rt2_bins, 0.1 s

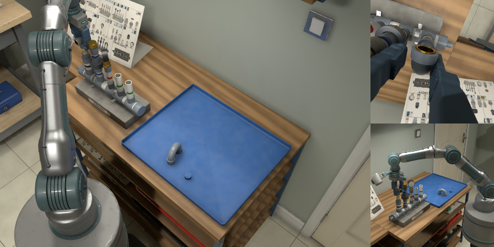R 503 491 256, -1 0 -100, 2 100 0, 40. Base. Camera -138 -607 1209, 48 40 -78, 65 -76 1

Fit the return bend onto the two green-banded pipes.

0 128 128 136 128 128 128 142 128 128 128
